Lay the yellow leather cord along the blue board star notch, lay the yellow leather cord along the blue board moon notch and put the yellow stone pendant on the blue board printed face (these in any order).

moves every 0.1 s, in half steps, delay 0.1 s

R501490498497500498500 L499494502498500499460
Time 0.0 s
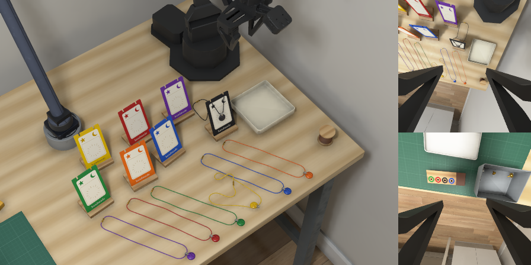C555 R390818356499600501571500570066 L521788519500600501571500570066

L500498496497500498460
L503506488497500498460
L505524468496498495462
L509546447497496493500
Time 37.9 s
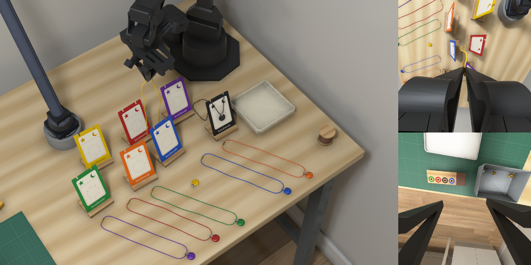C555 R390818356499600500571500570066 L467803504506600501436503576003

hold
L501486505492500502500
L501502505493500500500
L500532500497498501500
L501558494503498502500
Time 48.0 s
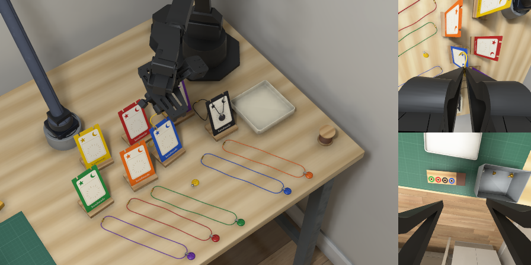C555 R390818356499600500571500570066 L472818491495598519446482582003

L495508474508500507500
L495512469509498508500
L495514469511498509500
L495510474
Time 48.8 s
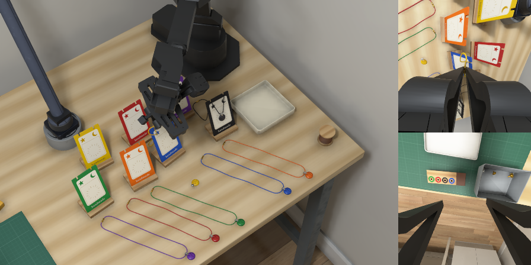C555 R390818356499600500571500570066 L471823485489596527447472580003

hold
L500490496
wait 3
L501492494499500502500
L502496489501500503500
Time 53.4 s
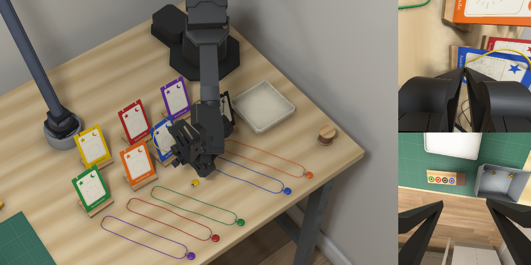C555 R390818356499600500571500570066 L479855490460576552448435556003

L492510509503506502500
L489512510
L488512512503504502500
L491508511
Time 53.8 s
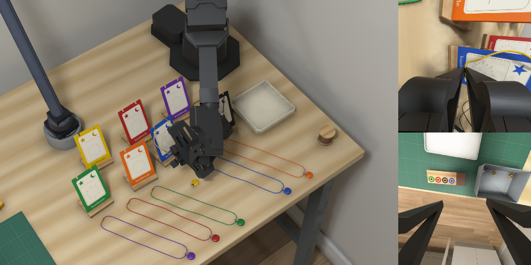C555 R390818356499600500571500570066 L478858491461575554450434556003

L492506509502502501510
L494502506500502500509
hold
hold
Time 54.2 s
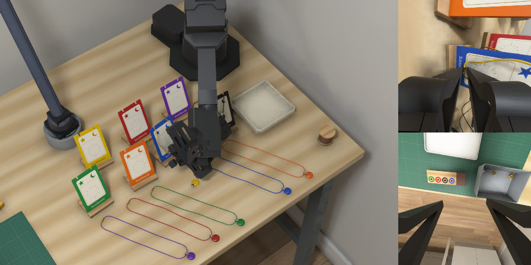C555 R390818356499600500571500570066 L478859492461574555451433555012

hold
hold
hold
hold
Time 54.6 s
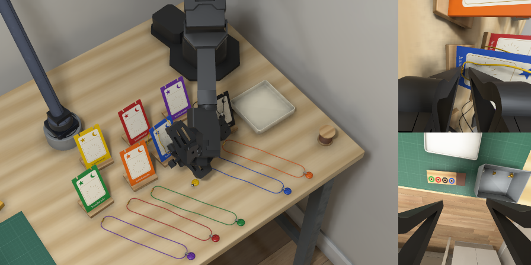C555 R390818356499600500571500570066 L477859492461574555451433556012

hold
L502490492
L508482484496502500500
L515468474496506500500
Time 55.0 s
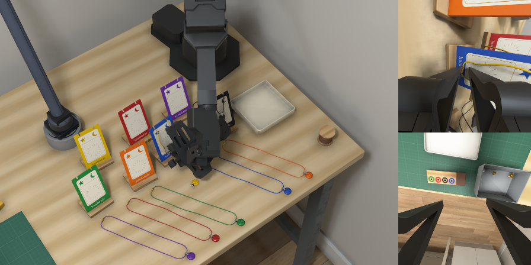C555 R390818356499600500571500570066 L478859492462574555451433555012

L521458468493510500500
L523452469493520500500
L524450472491530499500
L523450474492538498500
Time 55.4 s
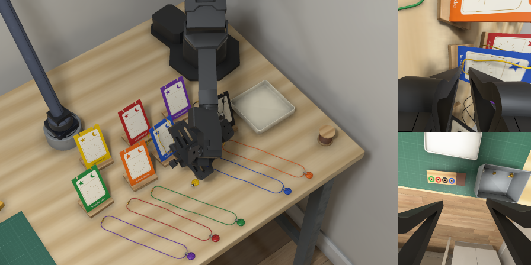C555 R390818356499600500571500570066 L480854489465575556455434560012

L521450477490544497500
L521450477490544497500
L521452477490542497500
L517458480492534498500
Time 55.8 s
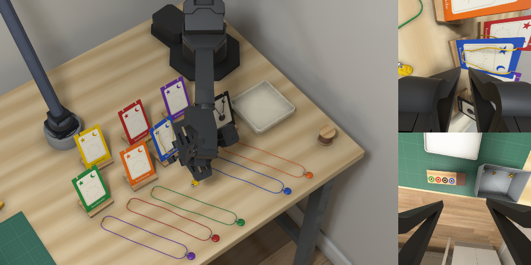C555 R390818356499600500571500570066 L484847485479578559469437571012

L510468483492526498500
L504478489494516499500
hold
hold
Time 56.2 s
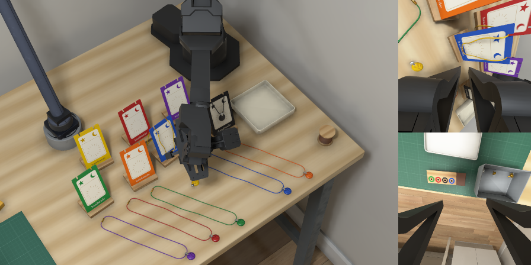C555 R390818356499600500571500570066 L486844483488580559478440577012

hold
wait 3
L498476499493506500540
L497464501487510499540
L493454503481518500540
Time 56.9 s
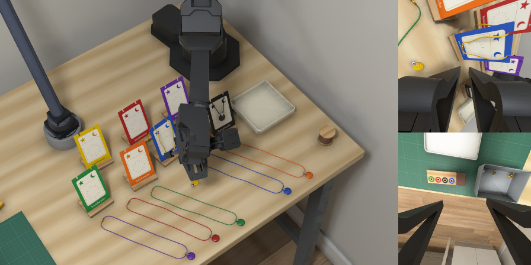C555 R390818356499600500571500570066 L486844484489580559480440577021

L490442505475526499539
L489428507471534499500
L488424509466540498500
L487422511464542497500
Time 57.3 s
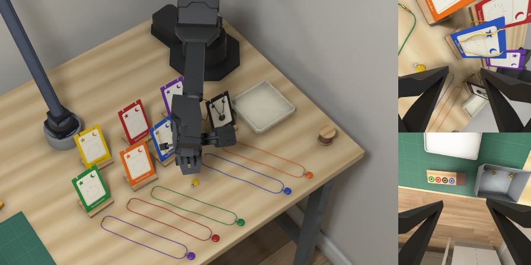C555 R390818356499600500571500570066 L485839485498585553493447584057

L484422511464544497500
L482426515464544497500
L480432518466544498500
L477440523466544498500
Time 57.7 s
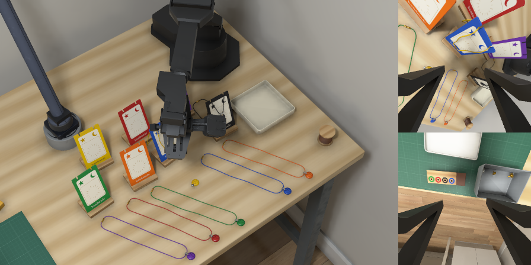C555 R390818356499600500571500570066 L483833487510591540513459590060

L472448527466544498500
L470454531464544497500
L467458532463546499500
L469460533465546500500
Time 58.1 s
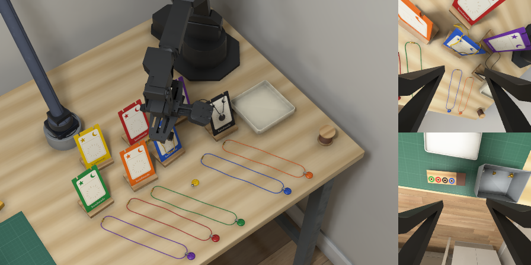C555 R390818356499600500571500570066 L479829491519595523534471590060

L470464531465546500500
L470470531466546498500
L471478529466546498500
L472488527468546499500
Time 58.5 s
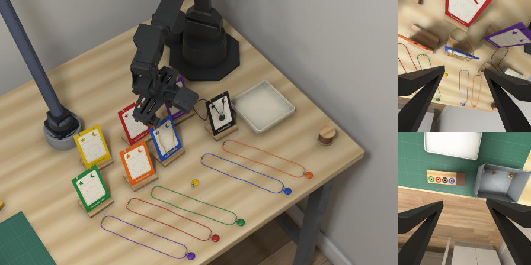C555 R390818356499600500571500570066 L474828496524597502557484581060

L473498526467544501500
L476504525468542502500
L478506522471538501500
L483502517476530502500
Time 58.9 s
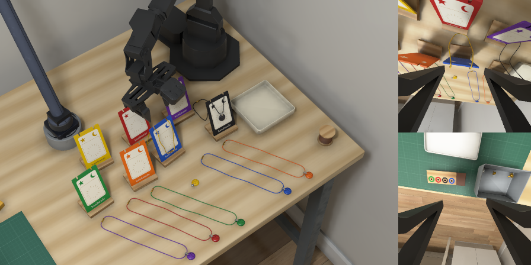C555 R390818356499600500571500570066 L470832500523596485573493568060

L487496513481522500500
hold
hold
hold
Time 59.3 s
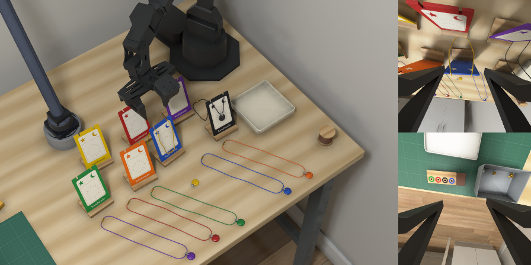C555 R390818356499600500571500570066 L469833501522595480577495564060

hold
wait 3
L499498495495502501505
L496514491496502500500
L498528485495500497500
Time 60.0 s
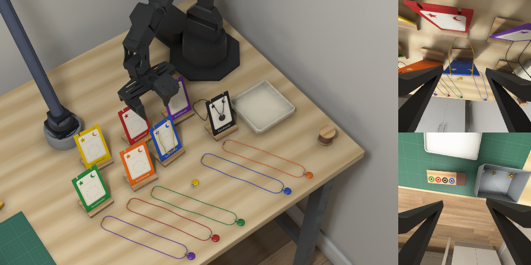C555 R390818356499600500571500570066 L469834501522595479577496563065

L499540483494500494500
L499546486
L499546490
L500540493497502498500
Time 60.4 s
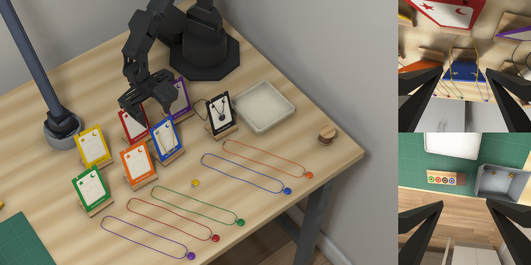C555 R390818356499600500571500570066 L469840499524594477577496564065

L500532496
hold
hold
L498504499
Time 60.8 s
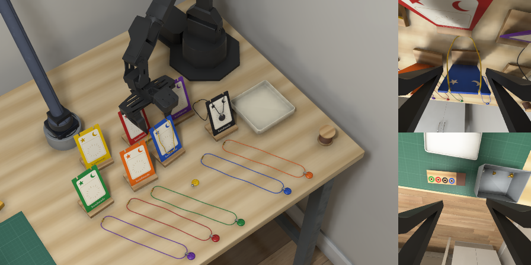C555 R390818356499600500571500570066 L469844498525594476577496563065

hold
hold
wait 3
L498500499498500499497
hold
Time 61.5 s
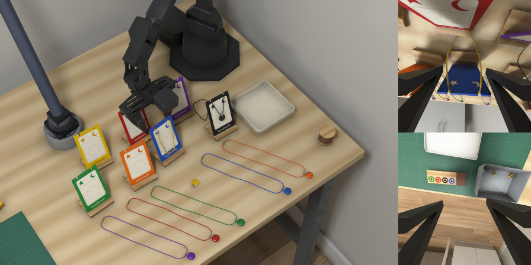C555 R390818356499600500571500570066 L469844498525594476577496564062

L498500499498500499497
hold
L498500499500502500497
hold
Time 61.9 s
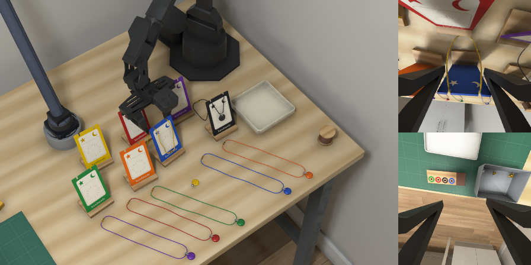C555 R390818356499600500571500570066 L469844498525594476577496564056

L498500499500502500497
hold
L498498499500500500497
hold
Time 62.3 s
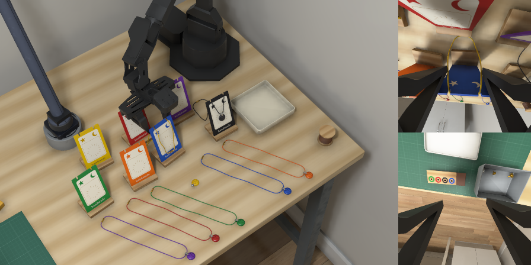C555 R390818356499600500571500570066 L469844498525594476577495563050

L498498499499500502497
hold
L498498499499500502497
hold
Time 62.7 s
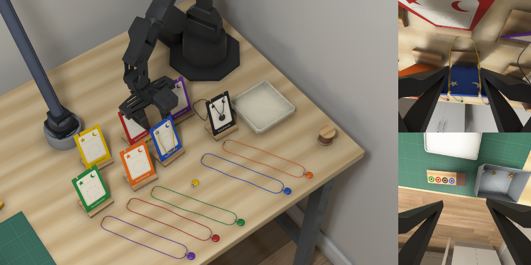C555 R390818356499600500571500570066 L469845498525594476577496564044

L499498497498500499497
hold
L499498497498500499497
hold
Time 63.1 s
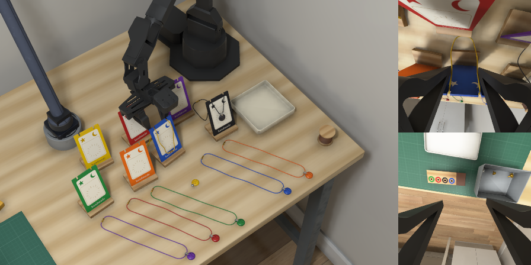C555 R390818356499600500571500570066 L469845498525594476577496564038

L498496499499502502497
hold
L498496499499502502497
hold
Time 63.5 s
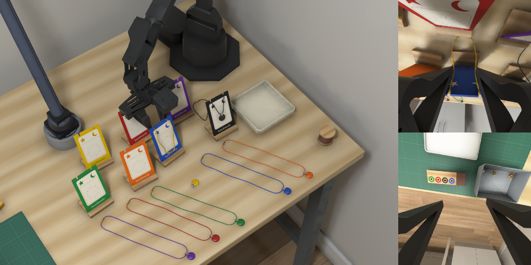C555 R390818356499600500571500570066 L469845498525594476577495563032

L499496497497500501497
hold
L499496497497500501497
hold
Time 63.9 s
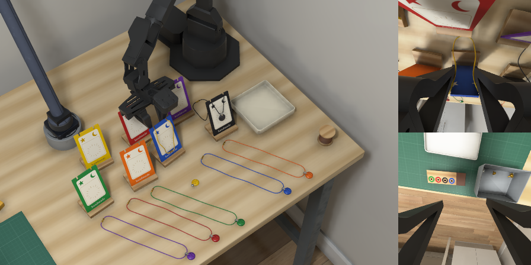C555 R390818356499600500571500570066 L469845498525594476577496563026

L498496499500500500497
hold
L498496499500500500497
hold
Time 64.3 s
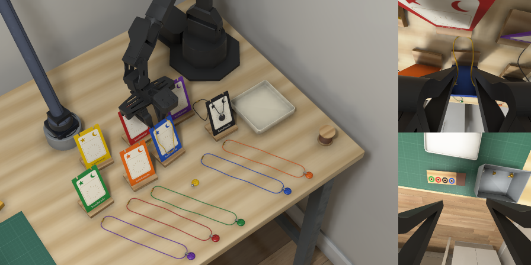C555 R390818356499600500571500570066 L469845498525594476577495564020

L499496497497500501497
hold
L499496497497500501497
hold
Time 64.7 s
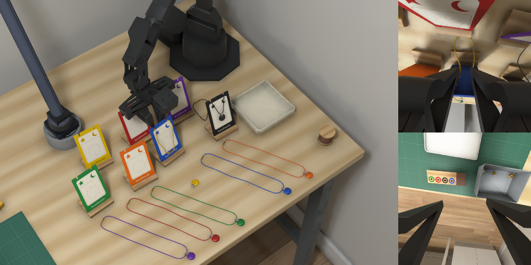C555 R390818356499600500571500570066 L469845498525594476577496564014

L498496499500502500497
hold
L498496499500502500497
L499496497497500501500
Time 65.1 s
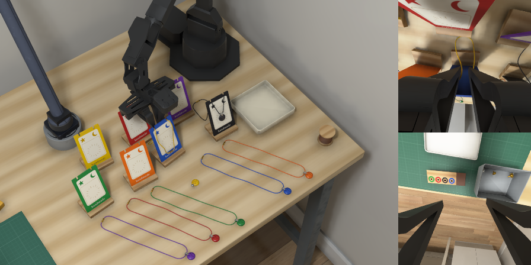C555 R390818356499600500571500570066 L469845498525594476577495563007

L499496497497500501497
hold
hold
hold
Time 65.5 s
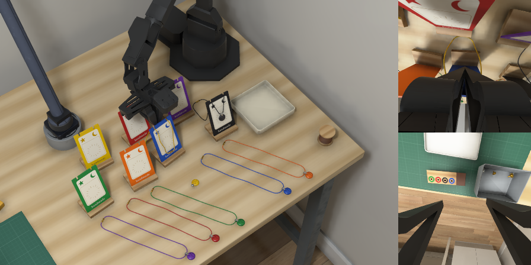C555 R390818356499600500571500570066 L469845498525594476577495563000

hold
hold
hold
hold
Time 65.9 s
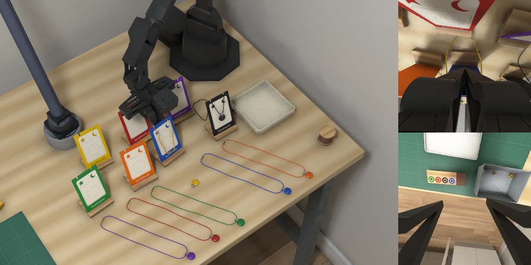C555 R390818356499600500571500570066 L469845498525594476577495563000

hold
hold
hold
hold
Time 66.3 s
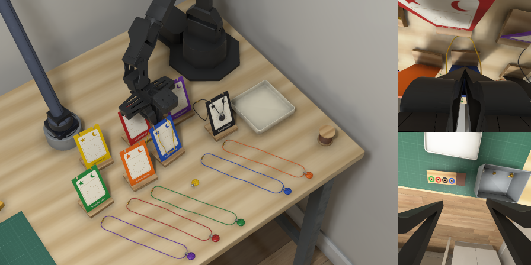C555 R390818356499600500571500570066 L469845498525594476577495563000

hold
L491478495497500510500
L484466492493502519517
L473472486496502523500
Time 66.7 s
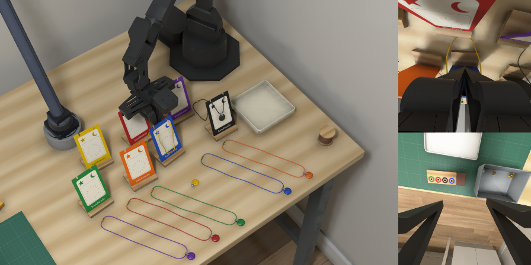C555 R390818356499600500571500570066 L469845499523595477578496563000

L465478477496500523500
L465484469490500517500
L469488463485500510500
L484498469484500500500
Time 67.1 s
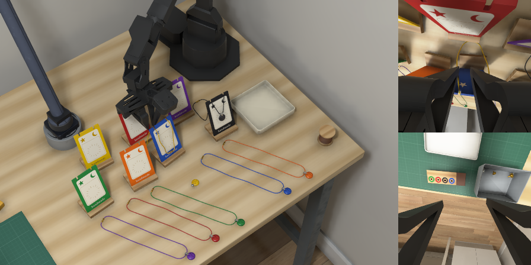C555 R390818356499600500571500570066 L464844496515596475578504563017

L495502478485500493500
L498502487
hold
L499502497497502498500
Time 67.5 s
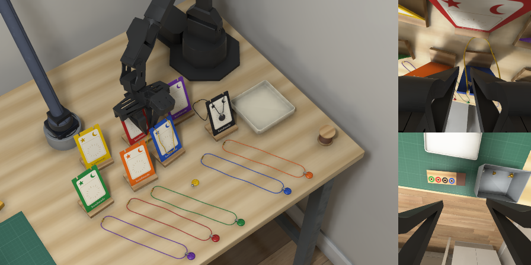C555 R390818356499600500571500570066 L464844494517594470577506563017

hold
hold
hold
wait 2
L497498501500500500497
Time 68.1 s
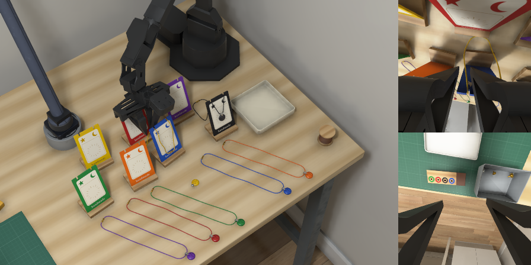C555 R390818356499600500571500570066 L464844494518593469578506563017

hold
L498498499500500500497
hold
L498498499500500500497
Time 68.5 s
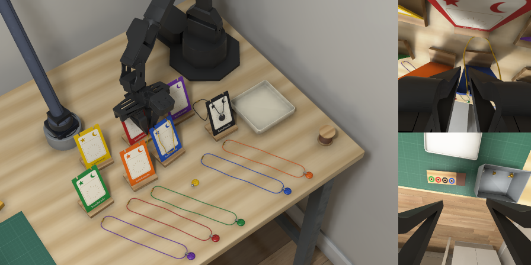C555 R390818356499600500571500570066 L464845494518594469578506563012

hold
L497496498497500501497
L497496498
hold
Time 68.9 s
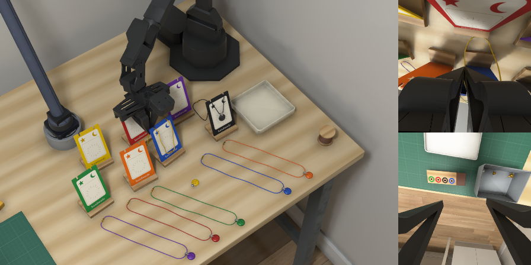C555 R390818356499600500571500570066 L464845494518593469577506563001

hold
L497498501500502500500
L496504502502502501500
L495508504503502502500
L494514506506502506500
L493514503508500507500
L492510498505500510500
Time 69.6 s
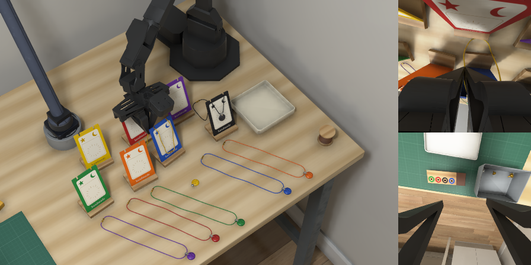C555 R390818356499600500571501570066 L463846494516594471578506562001

L491508495505500510500
L490504494504500509500
L492502493503500507500
L493498491501500505500
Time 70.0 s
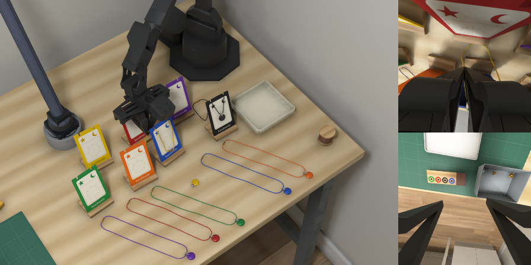C555 R390818356499600500571501570066 L462848495513596475578506563001

hold
hold
hold
hold
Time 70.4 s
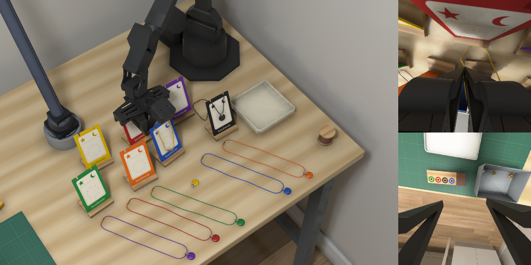C555 R390818356499600500571501570066 L462849495512597477578506563001

hold
L496492491496500502516
hold
hold
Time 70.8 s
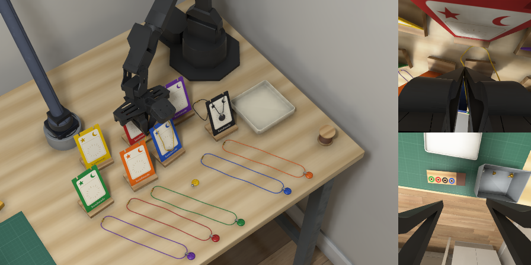C555 R390818356499600500571501570066 L462849495512597477578506563005

hold
hold
hold
L495482492495500504500
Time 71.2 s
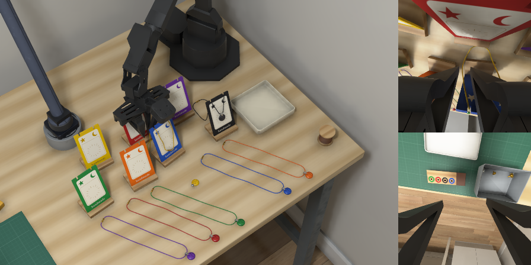C555 R390818356499600500571501570066 L462849495511597477578506563017

L494462494494500506500
L500450504
L510444518498500503500
L525444532498498499500
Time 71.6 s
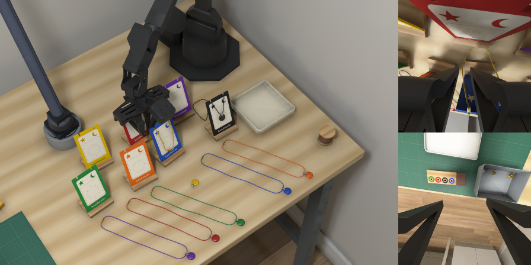C555 R390818356499600500571501570066 L462848496511597478578506563017

L544452540501498491500
L554464542498498485500
L553472532492498481500
L545478518487500483500
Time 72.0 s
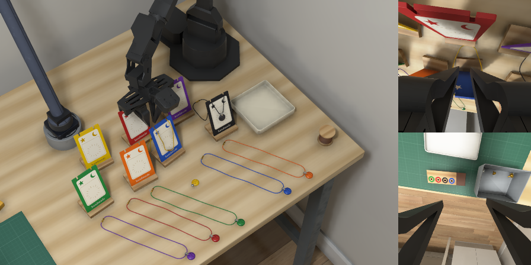C555 R390818356499600500571501570066 L468843502517596480578500563017

L533482503485502486500
L521482496485502491500
hold
hold
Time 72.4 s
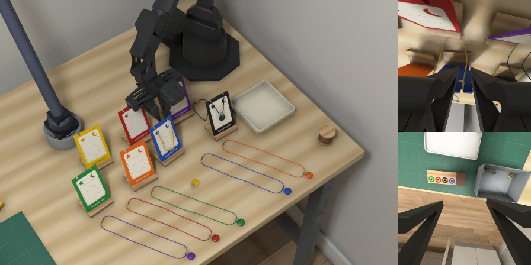C555 R390818356499600500571501570066 L473843503525594476577496563017

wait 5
L499494497497502501500
L500502496498502499500
L500506496
L502510497499500497500
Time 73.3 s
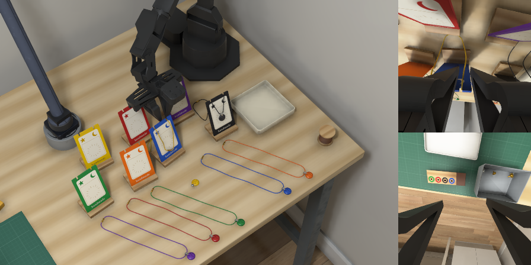C555 R390818356499600500571501570066 L474843503525593474577496563017

hold
hold
L499502497
L498500499498502499497
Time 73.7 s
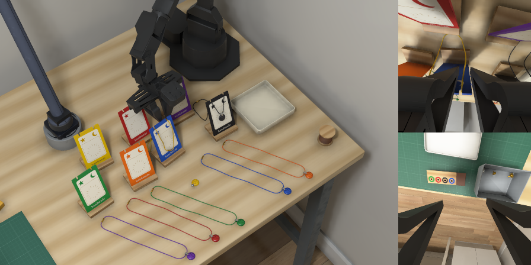C555 R390818356499600500571501570066 L474844502527593475577495563017

hold
hold
L498500499500500500497
hold
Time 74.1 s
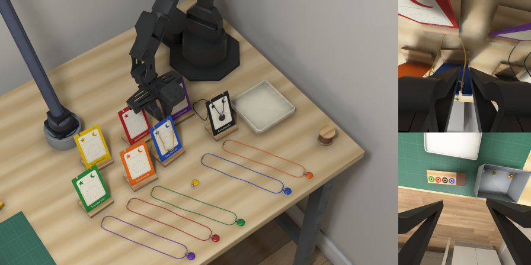C555 R390818356499600500571501570066 L474844502527593474577495563011

L499498497500500500497
L499498497
L499498497499500502497
hold
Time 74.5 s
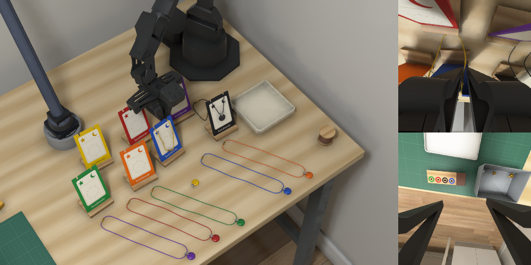C555 R390818356499600500571501570066 L474845502527593475577495563002

hold
hold
hold
L498500499
